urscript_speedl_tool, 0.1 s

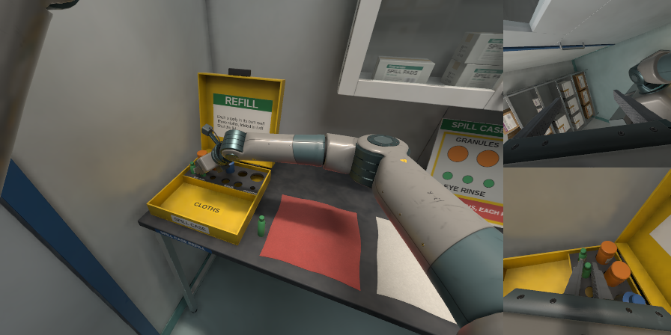R -187 449 606, -56 67 50, 66 0 75, 20. L -291 -152 -105, -22 73 -64, 37 67 64, 128. Base. Head -2 36. Camera 513, 0 59 81, 100 0 0

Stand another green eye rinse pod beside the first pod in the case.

speedl(in_tool([-0.005, 0.000, 0.006, 0.00, 0.00, 0.00]), a=5) # right
rq_move(222) # right
speedl(in_tool([0.000, 0.000, 0.000, 0.00, 0.00, 0.00]), a=5) # left
rq_move(0) # left
set_base([0.000, 0.000, 0.00])
set_head([0.00, 0.00])
